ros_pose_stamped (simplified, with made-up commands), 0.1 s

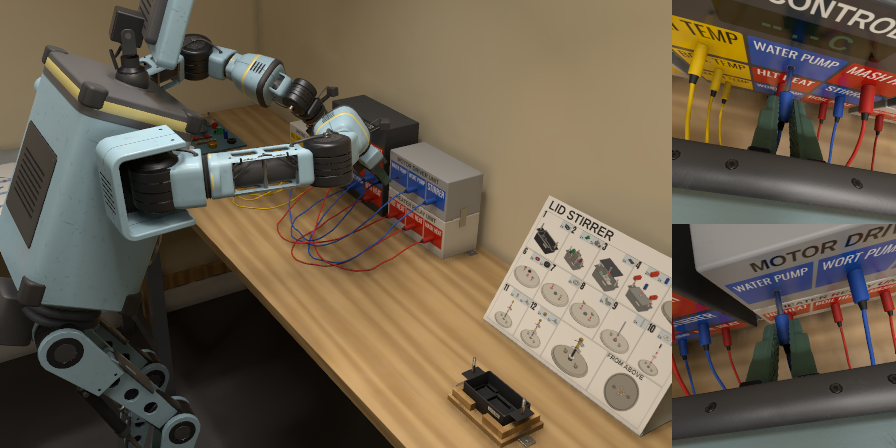R 689 -91 156, 60 0 -80, -1 -100 -1, 12. L 688 111 171, 61 0 -79, 1 -100 1, 12. Base. Camera -341 -1568 970, 46 76 -47, 86 -51 0
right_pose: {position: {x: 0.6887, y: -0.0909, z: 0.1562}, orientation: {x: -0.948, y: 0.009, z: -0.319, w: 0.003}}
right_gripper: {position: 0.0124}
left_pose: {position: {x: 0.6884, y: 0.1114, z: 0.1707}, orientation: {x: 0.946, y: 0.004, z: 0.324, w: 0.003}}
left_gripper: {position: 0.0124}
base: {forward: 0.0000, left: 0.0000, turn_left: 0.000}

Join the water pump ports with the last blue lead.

right_pose: {position: {x: 0.6933, y: -0.0907, z: 0.1560}, orientation: {x: -0.948, y: 0.009, z: -0.319, w: 0.003}}
right_gripper: {position: 0.0004}
left_pose: {position: {x: 0.6933, y: 0.1115, z: 0.1707}, orientation: {x: 0.946, y: 0.004, z: 0.325, w: 0.003}}
left_gripper: {position: 0.0004}
